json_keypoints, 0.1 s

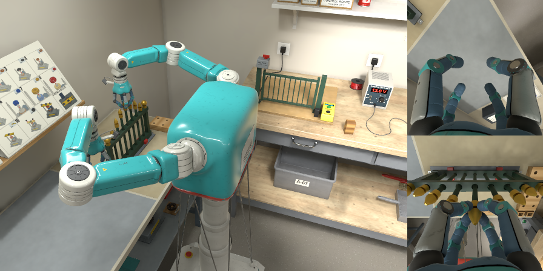R 491 -123 302, 1 0 -100, -71 -70 -1, 14, tips 0 -14 122, 14 0 123, 0 14 123, -14 0 123. L 367 278 299, -1 0 -100, -100 -7 1, 50, tips 0 32 123, 32 0 123, 0 -32 123, -32 0 123. Base. Camera -338 1038 1132, 29 -75 -59, -94 -35 -1
{"right": {"points": [489.9, -122.4, 422.2, 503.4, -110.9, 302.4, 479.2, -134.9, 302.2], "thumb": [0.0, -13.8, 122.3], "index": [13.6, 0.0, 122.6], "middle": [0.0, 13.8, 122.6], "ring": [-14.0, 0.0, 122.5]}, "left": {"points": [367.9, 277.9, 419.4, 332.0, 276.1, 299.7, 402.0, 280.8, 299.2], "thumb": [0.0, 31.6, 123.4], "index": [31.6, 0.0, 123.1], "middle": [0.0, -32.0, 123.1], "ring": [-31.6, 0.0, 123.2]}, "base": [0.0, 0.0, 0.000]}

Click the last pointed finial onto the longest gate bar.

{"right": {"points": [489.4, -122.8, 441.3, 505.7, -108.5, 321.5, 476.1, -137.8, 321.2], "thumb": [0.0, -19.2, 121.8], "index": [19.6, 0.0, 122.1], "middle": [0.0, 19.3, 122.1], "ring": [-19.5, 0.0, 122.0]}, "left": {"points": [368.2, 277.9, 419.3, 331.9, 276.0, 299.6, 402.4, 280.8, 299.1], "thumb": [0.0, 31.8, 123.4], "index": [32.5, 0.0, 122.7], "middle": [0.0, -32.4, 123.3], "ring": [-32.4, 0.0, 123.2]}, "base": [0.1, 0.0, 0.000]}
